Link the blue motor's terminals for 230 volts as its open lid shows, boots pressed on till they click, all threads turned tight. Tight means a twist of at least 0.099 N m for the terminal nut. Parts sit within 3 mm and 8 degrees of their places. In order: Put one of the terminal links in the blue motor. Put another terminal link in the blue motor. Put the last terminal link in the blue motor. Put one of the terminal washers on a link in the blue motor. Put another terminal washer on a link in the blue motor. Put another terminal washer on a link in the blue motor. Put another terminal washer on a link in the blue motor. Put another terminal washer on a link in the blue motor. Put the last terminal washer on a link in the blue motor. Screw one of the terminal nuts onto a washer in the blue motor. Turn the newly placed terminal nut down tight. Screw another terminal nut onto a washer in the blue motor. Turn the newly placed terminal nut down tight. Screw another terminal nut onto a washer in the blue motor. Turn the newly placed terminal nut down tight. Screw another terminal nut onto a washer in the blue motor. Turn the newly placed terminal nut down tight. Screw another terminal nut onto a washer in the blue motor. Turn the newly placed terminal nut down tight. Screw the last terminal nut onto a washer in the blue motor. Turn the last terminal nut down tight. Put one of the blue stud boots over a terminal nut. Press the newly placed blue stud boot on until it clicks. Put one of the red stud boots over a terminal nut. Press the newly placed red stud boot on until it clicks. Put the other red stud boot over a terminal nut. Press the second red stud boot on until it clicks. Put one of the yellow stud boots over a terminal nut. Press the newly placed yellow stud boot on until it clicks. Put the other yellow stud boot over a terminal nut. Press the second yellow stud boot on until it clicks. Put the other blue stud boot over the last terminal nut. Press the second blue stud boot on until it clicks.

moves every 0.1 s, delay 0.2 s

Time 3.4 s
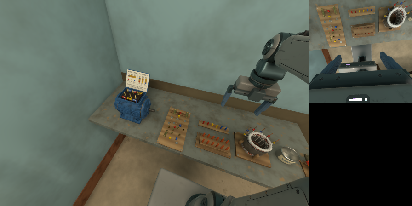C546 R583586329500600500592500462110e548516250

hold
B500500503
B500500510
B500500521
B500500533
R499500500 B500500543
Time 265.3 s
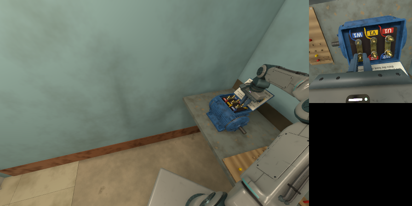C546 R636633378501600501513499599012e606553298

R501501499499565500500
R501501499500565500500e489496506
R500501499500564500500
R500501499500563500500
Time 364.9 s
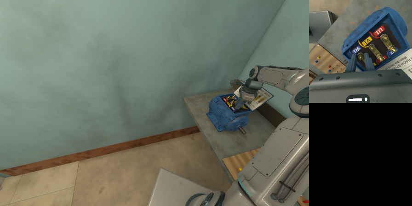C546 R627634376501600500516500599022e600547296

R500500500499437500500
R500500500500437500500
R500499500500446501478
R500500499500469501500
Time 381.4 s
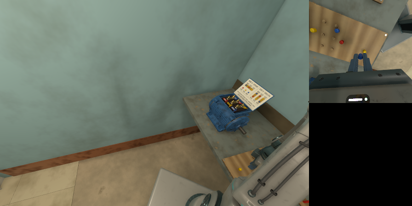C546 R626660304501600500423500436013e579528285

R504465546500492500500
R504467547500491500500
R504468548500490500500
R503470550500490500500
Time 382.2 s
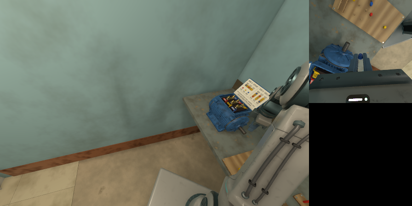C546 R628632343501600499441500419013e573530292

R504479554500489500500
R504483555500490500500
R505486556501490500500
R504492556501490500500
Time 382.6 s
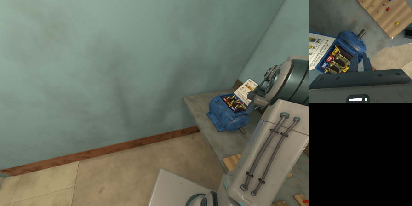C546 R630623365501600500455500411013e576538303

R504498555501491500500
R504506548500493500500
R504512539501495500500
R503514527501496500500
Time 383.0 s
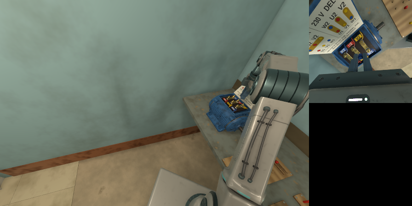C546 R631621389500600499468500405013e582554317

R502512516
R501507507
R500503502
hold
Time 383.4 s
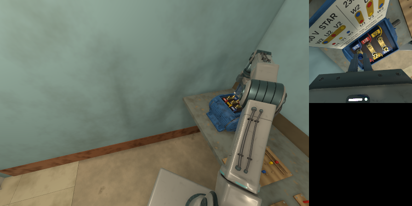C546 R632626397500600500472500404013e585564323

R500500499500499500500
hold
hold
hold
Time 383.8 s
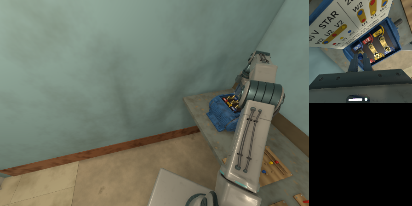C546 R632626397500600500472500404013e585564323

R499500501
R498500501
R498502501
R500504500
R500506500
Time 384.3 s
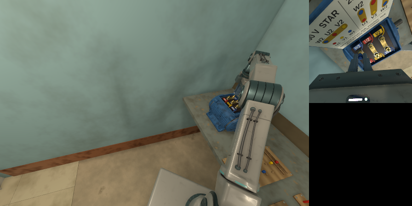C546 R631626398500600500472500404013e585564323

R500506500
R500505500
R500505500
R500506500
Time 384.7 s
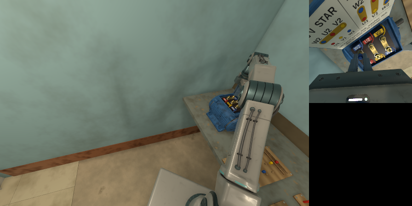C546 R631628398500600500472500404013e585564323

R500506500
R500506499
R500508499
hold
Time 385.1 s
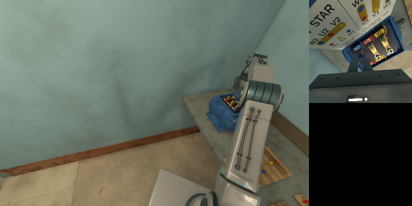C546 R631629398501600501472501404013e585564323

R500509500499500500500
hold
hold
R500504500
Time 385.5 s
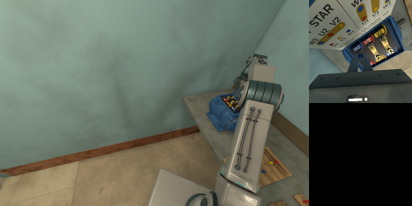C546 R632630398501600501472501404013e585564324

R500500500499500500510
R500500500500500500507
R500498500
R500494499
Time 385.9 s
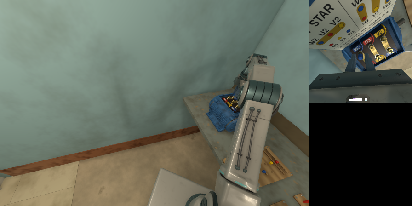C546 R631630398501600500472501404020e584564323

R501490500
R501490500
R500491500
R500495500
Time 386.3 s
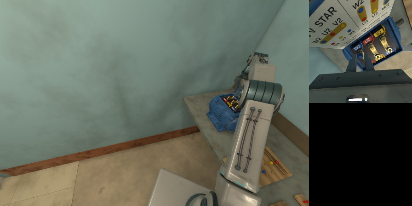C546 R631626398501600501472501404020e585563323

hold
hold
R500500500500500500480
hold
hold
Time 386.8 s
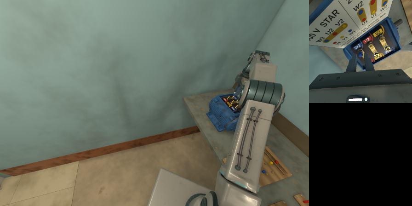C546 R631625398501600501472501404020e585563323

hold
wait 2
R500504500
R500509499
R500512500
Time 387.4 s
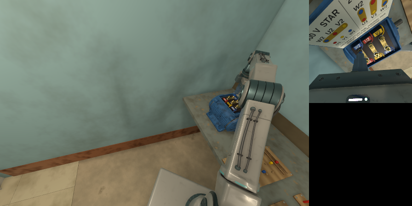C546 R631626398501600501472501404000e585563323

R500512500
R500517500
R500521500
hold
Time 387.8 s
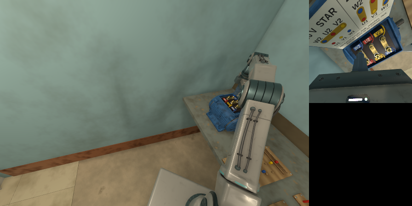C546 R632627398502600502472502404000e585563323

R500521500
hold
hold
R500514500
R500508500
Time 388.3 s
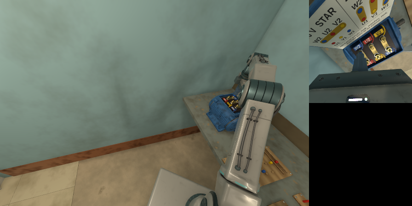C546 R632627398502600503472503404000e585562323

R500502500
R500497500499500501521
hold
R500497500
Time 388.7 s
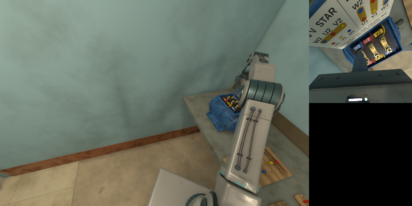C546 R631627397501600501472501404009e584563323

hold
R500500500
R501504500
R501508500
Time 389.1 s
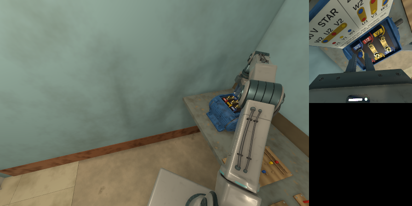C546 R631626398501600501472501404021e585563323

R500509500
R500507500
R499504500
R500502500
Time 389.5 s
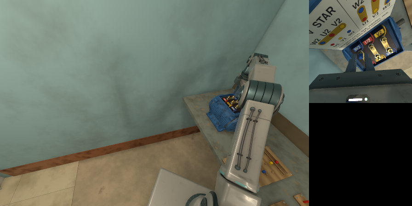C546 R631629398501600501472501404021e585564323

hold
R500500500500500500479
hold
R500500500
hold
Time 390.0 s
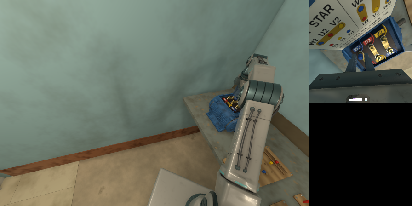C546 R631630398501600501472501404013e585564323

hold
R500498500
R500497500
hold
hold
R500500500
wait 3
R500500500500500500510
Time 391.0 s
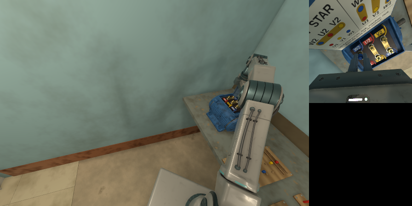C546 R631630398501600501472501404013e585564323

R500500500500500500508
R500500499
hold
hold
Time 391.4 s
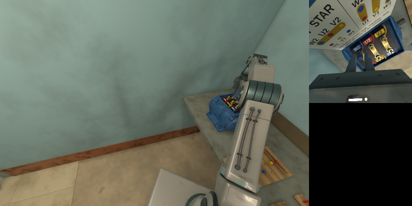C546 R631630398501600501472501404021e585564323

hold
R500491500
R500482497
R502475484
R504476469
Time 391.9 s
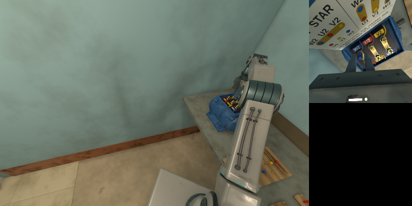C546 R631627397501600501472501404021e584563322

R506483454500499500500
R507493445500498500500
R507504442499497500500
R507512443499496500500
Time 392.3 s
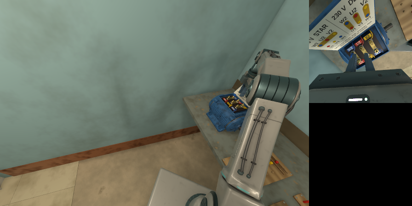C546 R633620384501600501473501404021e582547311

R506518445499496500500
R506521446500496500500
R506524447500496500500
R506527448500495501500
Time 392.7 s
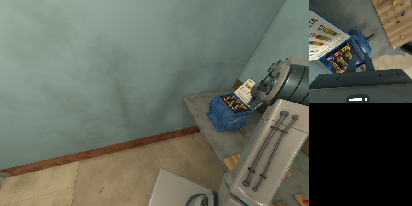C546 R636625360501600500478501402021e580536298

R506530450499495501500
R506531451499495500500
R506533452499495500500
R506535453500495500500
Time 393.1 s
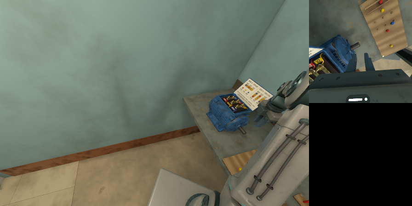C546 R639637339500600500485500401021e582532290

R506538455500496500500
R505539457500496500500
R505542460500496500500
R504543464500496500500
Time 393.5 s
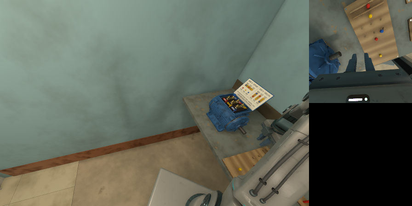C546 R641652320500600500492500400021e588533287

R503542472500497500500
R502537480499498500500
R501529489499498500500
R501520496
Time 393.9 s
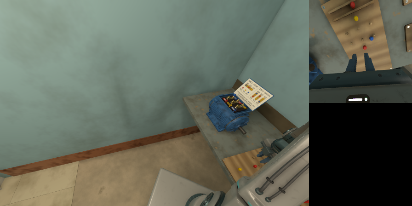C546 R643669307500600500497501400021e598539286

R500510499
hold
R500499500
hold
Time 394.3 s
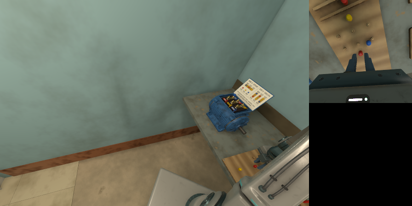C546 R644676305500600500498500400021e602542287

hold
R500500500
R500502500
R500507500
R500510500
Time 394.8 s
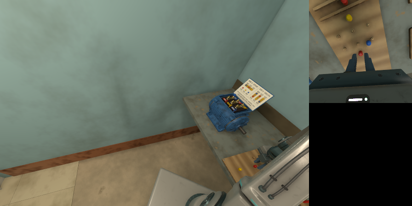C546 R644676305500600500498500400021e602542287

R500511500
R501509500501500500500
R500507499
R500505499
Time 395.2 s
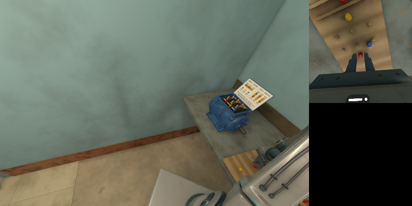C546 R644680305500600500498500400021e604545288

hold
hold
R500499500500500500479
hold
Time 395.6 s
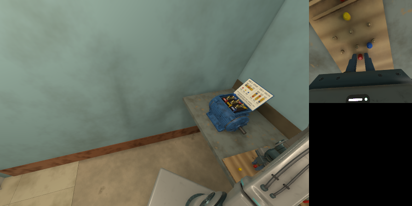C546 R644682305500600500498501400021e605546288

hold
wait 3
R500493501
R499483503
R498470508
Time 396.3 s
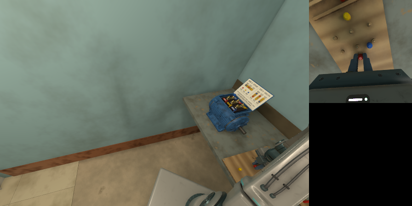C546 R644681305500600500498500400013e605545288

R496461514
R495455523
R493453529
R492453534
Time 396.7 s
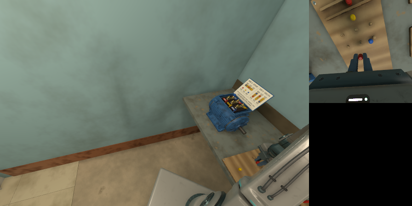C546 R643668309500600501498501400013e595537287

R492455537
R491458540
R491460542
R490462543
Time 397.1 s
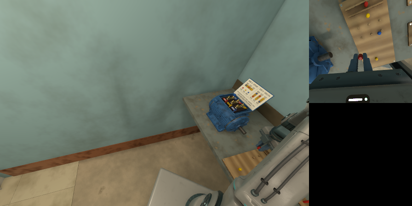C546 R639647325500600501498501400013e584531287

R490464545
R489467547
R489470549
R488473550
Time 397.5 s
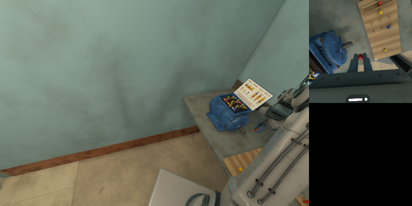C546 R635634341500600500498500400013e578531291

R488476552
R487481554
R487486555
R487493556
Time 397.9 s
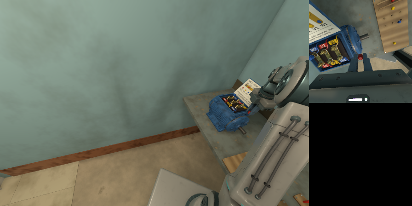C546 R630622362500600500498500400013e577536300

R488500555
R489509548
R491514539500500499500
R493513527
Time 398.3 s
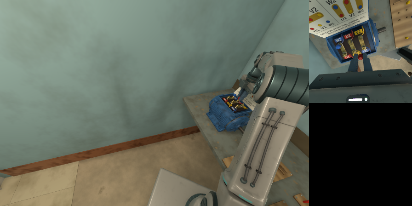C546 R624621387500600500498500400013e578547313

R496511517
R499506507
R500502502
hold
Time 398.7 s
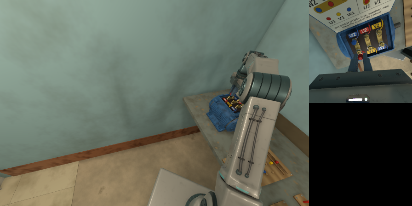C546 R622625395501600500498500400013e579554319

hold
R500501500
R500503500
R500506500
R500506500
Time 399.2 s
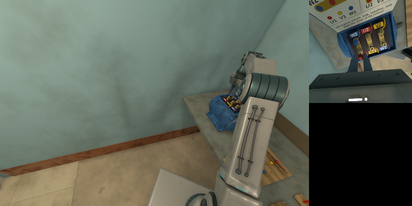C546 R622626395501600500498500400013e579555319

R500505500
R500504500
R500504500
R500504500
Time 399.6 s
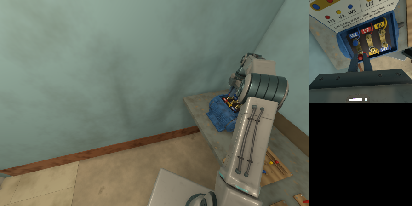C546 R622628395501600500498500400013e579555320

R500504500
hold
R500501500
hold
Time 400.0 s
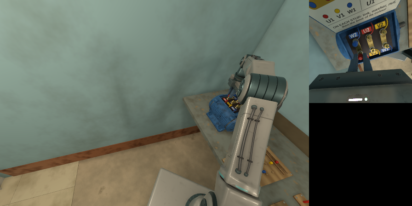C546 R622630395501600500498500400013e579555320

hold
R500501500500500500510
R500501500500500500507
hold
hold
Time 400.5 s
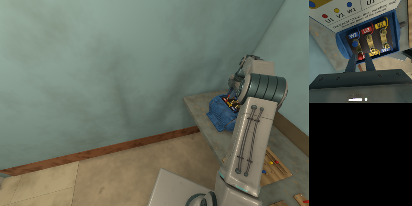C546 R622630395501600500498500400020e579555320

R500497500
R501492500
R501489500
R500489499
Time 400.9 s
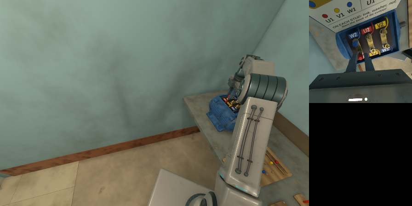C546 R622629395501600500498500400020e579555320

R500493499
hold
hold
R500500500500500501480
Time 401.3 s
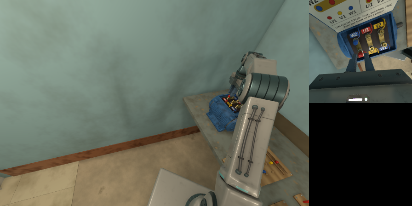C546 R622626395501600500498500400020e579554319

hold
R500500500500500500500
hold
hold
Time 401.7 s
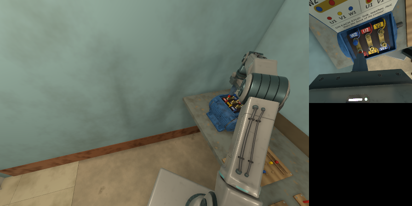C546 R622626395500600500498500400000e579555319

hold
R500504500
R500509500
R500512500
R500513500
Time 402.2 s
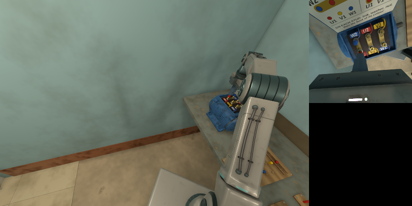C546 R622627395501600500498500400000e579555319

R500518500
R500521500
hold
hold
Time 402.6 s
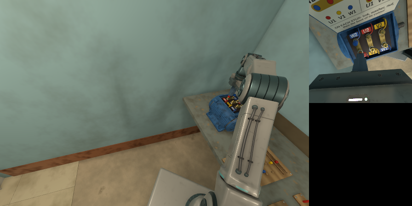C546 R622627396501600502498502400000e579555320

R500515500
R500508500
R500503500
R500498500499500500521
